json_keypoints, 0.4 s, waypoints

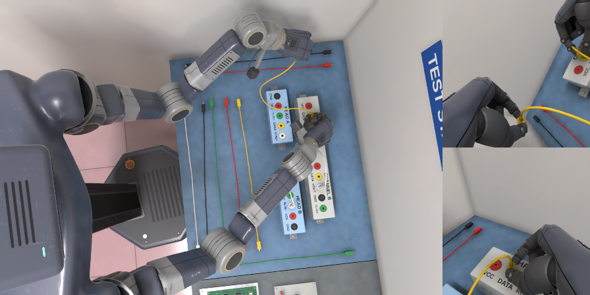R 682 121 905, 4 61 -79, 99 5 9, 0, tips 17 39 124, 16 59 125, 7 45 63, -10 43 56, -22 42 51. L 658 299 1012, 31 21 -93, -84 52 -16, 0, tips 16 -36 124, 16 -58 125, 7 -45 63, -10 -43 56, -22 -42 51. Base. Camera 349 -27 2012, 2 11 -99, 97 -23 0
{"right": {"points": [677.4, 48.4, 1000.3, 672.0, 120.7, 904.1, 691.9, 121.7, 905.9], "thumb": [16.5, 39.1, 123.6], "index": [16.5, 59.0, 124.9], "middle": [6.5, 44.7, 62.6], "ring": [-9.8, 43.0, 55.7], "little": [-22.3, 41.9, 50.7]}, "left": {"points": [620.8, 274.8, 1123.3, 649.5, 304.7, 1010.2, 666.5, 294.2, 1013.6], "thumb": [15.7, -36.0, 124.4], "index": [15.9, -57.5, 125.2], "middle": [6.6, -45.0, 62.8], "ring": [-10.4, -42.7, 55.8], "little": [-21.9, -41.7, 50.5]}, "base": [0.0, 0.0, 0.000]}

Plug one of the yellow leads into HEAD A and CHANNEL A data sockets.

{"right": {"points": [675.8, 47.0, 993.3, 668.1, 117.5, 896.0, 688.4, 118.7, 897.4], "thumb": [16.6, 38.6, 123.6], "index": [16.6, 59.2, 124.9], "middle": [6.5, 44.7, 62.4], "ring": [-9.9, 43.2, 55.5], "little": [-22.1, 41.9, 50.5]}, "left": {"points": [621.6, 263.8, 1136.9, 641.7, 282.9, 1019.7, 659.0, 272.1, 1022.7], "thumb": [18.1, -50.7, 119.3], "index": [18.3, -43.7, 120.5], "middle": [6.6, -45.0, 62.7], "ring": [-10.7, -43.0, 55.8], "little": [-21.1, -40.9, 51.1]}, "base": [0.0, -0.1, 0.000]}
